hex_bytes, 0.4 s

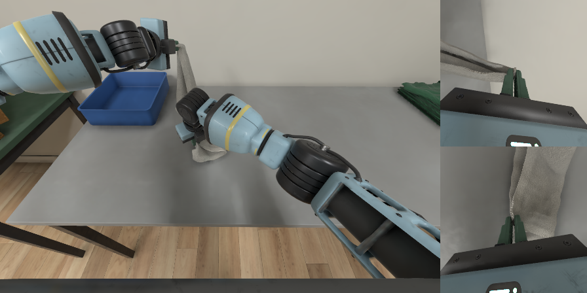R -91 462 434, -11 95 28, 85 -6 52, 7. L -142 187 581, 25 30 92, 8 -95 29, 5. Base. Head 0 49. Camera 516, 0 75 66, 100 0 0

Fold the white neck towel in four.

8318446EC800800800EEF800800800800800800FFF800800800800800
